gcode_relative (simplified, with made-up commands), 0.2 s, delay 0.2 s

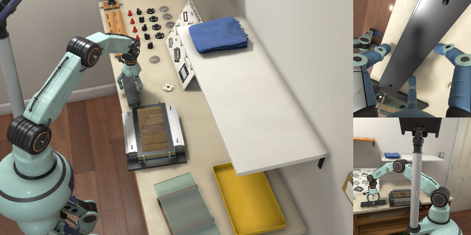R 411 460 41, -7 0 -100, 100 1 -7, 89, tips 0 -52 147, 46 27 147, -45 27 147. Base. Camera 296 -1136 1491, 14 67 -73, 97 -24 -3

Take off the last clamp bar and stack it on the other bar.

G91 G1 X0.1 Y0.0 Z7.9 A0.0 B0.0 C0.0 S88.2
